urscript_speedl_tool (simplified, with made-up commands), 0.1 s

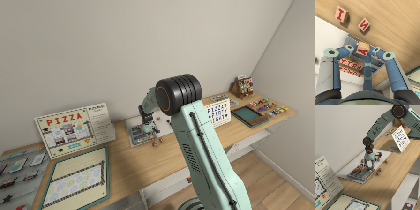R -68 656 469, 0 100 -1, -92 -1 -39, 20, tips 0 -35 146, 9 4 146, -7 6 146. Base. Camera 736, 0 62 79, 100 0 0

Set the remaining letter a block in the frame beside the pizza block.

speedl(in_tool([-0.077, -0.004, -0.005, 0.00, 0.00, 1.80]), a=5)
rq_move(246)
set_thumb([0.000, 0.000, 0.000])
set_index([0.000, 0.000, 0.000])
set_middle([0.000, 0.000, 0.000])
set_base([0.000, 0.000, 0.00])
